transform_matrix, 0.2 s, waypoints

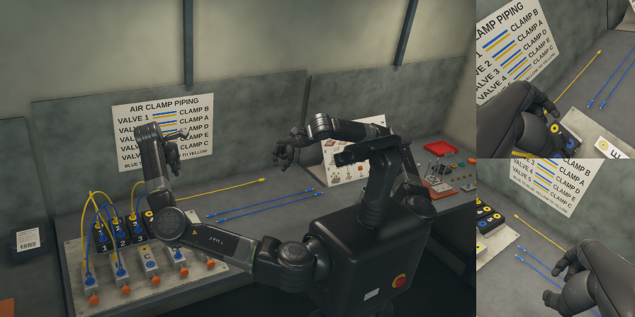R 455 -50 338, -3 24 -97, 99 11 0, 13, tips 15 27 124, 15 67 125, 7 44 74, -10 40 66, -22 39 60. L 585 292 339, -14 -23 -96, -86 51 0, 14, tips 15 -27 125, 15 -67 126, 6 -44 74, -10 -40 66, -21 -39 59. Base. Camera -528 736 1110, 73 -45 -52, -50 -87 5
right matrix: -0.107 0.994 -0.028 0.455 0.965 0.110 0.238 -0.050 0.240 -0.001 -0.971 0.338; gripper: 0.013; thumb: 0.015 0.027 0.124; index: 0.015 0.067 0.125; middle: 0.007 0.044 0.074; ring: -0.010 0.040 0.066; little: -0.022 0.039 0.060
left matrix: -0.494 -0.858 -0.138 0.585 -0.828 0.513 -0.226 0.292 0.265 0.003 -0.964 0.339; gripper: 0.014; thumb: 0.015 -0.027 0.125; index: 0.015 -0.067 0.126; middle: 0.006 -0.044 0.074; ring: -0.010 -0.040 0.066; little: -0.021 -0.039 0.059
base: 0.000 0.000 0.000

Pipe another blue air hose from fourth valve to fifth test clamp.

right matrix: -0.106 0.994 -0.028 0.456 0.965 0.110 0.237 -0.051 0.238 -0.002 -0.971 0.337; thumb: 0.016 0.027 0.124; index: 0.015 0.066 0.125; little: -0.021 0.039 0.060
left matrix: -0.494 -0.858 -0.139 0.586 -0.828 0.514 -0.227 0.291 0.266 0.003 -0.964 0.339; thumb: 0.015 -0.026 0.125; little: -0.021 -0.040 0.059
base: 0.003 -0.043 0.046
